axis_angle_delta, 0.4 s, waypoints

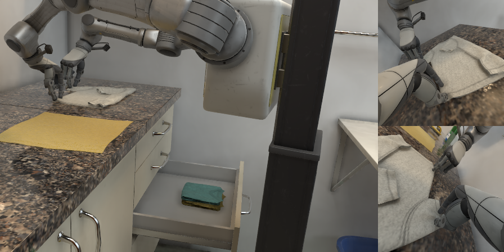R 795 -268 430, 11 -1 -99, 10 99 0, 5, tips 16 35 135, 17 66 136, 7 47 80, -11 43 72. L 710 -68 430, -21 -3 -98, -15 99 0, 9, tips 16 -33 134, 17 -68 135, 6 -47 81, -11 -43 72. Base. Camera -152 1000 742, 31 -91 -28, -93 -35 8

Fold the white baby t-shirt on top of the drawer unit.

right position: 0.0 0.0 -0.4; rotation: 0.29 0.95 -0.10 0.1; gripper: 0.0; thumb: 0.1 0.8 0.0; index: 0.1 -0.9 0.0; middle: -0.1 0.0 0.0; ring: 0.0 0.1 -0.1
left position: 0.0 -0.5 -0.3; rotation: -0.59 0.74 -0.34 0.2; gripper: 0.2; thumb: 0.0 -0.4 0.0; index: 0.0 0.6 0.0; middle: 0.0 0.0 0.0; ring: 0.0 0.0 0.0
base: 0.0 0.0 0.0
